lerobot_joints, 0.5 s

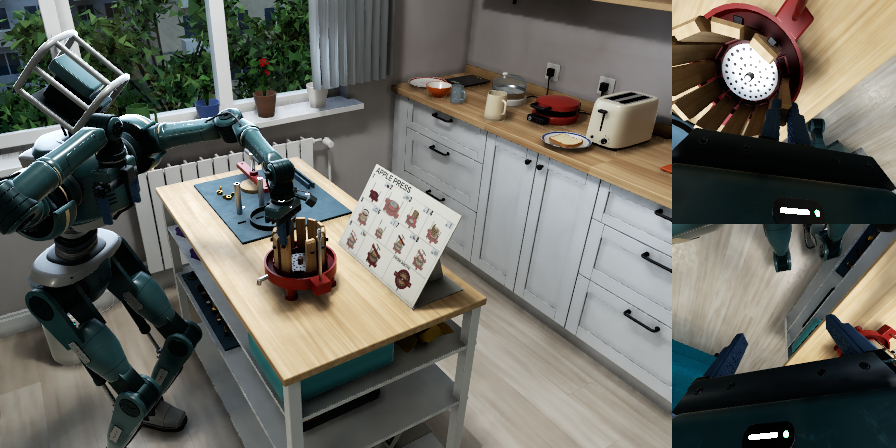R joints 127 48 -82 131 -47 99 -92, 248 -151 360, -1 0 -100, -1 100 0, 110. L joints 103 13 -111 61 -70 80 30, 579 86 184, 1 -1 -100, -25 -97 1, 11. Torso joints 377. Base. Camera 1092 -1186 1000, -24 84 -49, 96 27 -1
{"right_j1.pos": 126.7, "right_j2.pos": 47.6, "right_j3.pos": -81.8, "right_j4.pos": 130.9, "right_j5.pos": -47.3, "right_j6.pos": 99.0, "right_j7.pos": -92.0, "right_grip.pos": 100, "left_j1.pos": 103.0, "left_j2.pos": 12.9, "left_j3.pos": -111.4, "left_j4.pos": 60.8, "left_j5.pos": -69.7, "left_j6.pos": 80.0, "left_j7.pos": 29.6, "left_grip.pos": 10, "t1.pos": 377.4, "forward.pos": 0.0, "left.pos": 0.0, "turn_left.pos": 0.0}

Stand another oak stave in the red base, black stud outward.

{"right_j1.pos": 126.7, "right_j2.pos": 47.6, "right_j3.pos": -81.8, "right_j4.pos": 130.9, "right_j5.pos": -47.3, "right_j6.pos": 99.0, "right_j7.pos": -92.0, "right_grip.pos": 100, "left_j1.pos": 101.5, "left_j2.pos": 12.8, "left_j3.pos": -111.9, "left_j4.pos": 61.1, "left_j5.pos": -70.6, "left_j6.pos": 78.3, "left_j7.pos": 29.9, "left_grip.pos": 0, "t1.pos": 377.4, "forward.pos": 0.0, "left.pos": 0.0, "turn_left.pos": 0.0}
